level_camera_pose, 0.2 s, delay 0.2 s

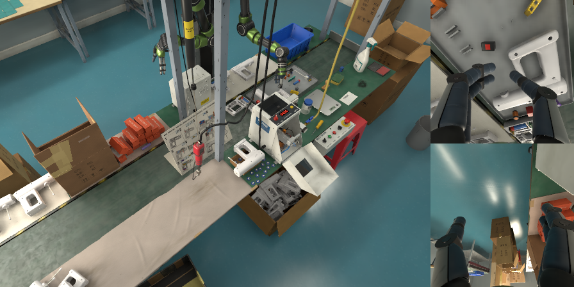R -391 1257 1548, -26 95 -17, 53 0 -85, 126, tips 0 -75 146, 12 74 147, -12 74 147. L 458 1437 1572, -2 100 2, 13 3 -99, 25, tips 0 22 146, 12 -20 146, -12 -20 147. Base. Camera 2251, 0 81 58, 100 0 0
R402814637474595483553500415126t500500500i500500500m500500500 L614859643498600502513503401025t500500500i500500500m500500500 B500500500

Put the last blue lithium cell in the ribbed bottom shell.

L640860656498600502551503414025i500501500
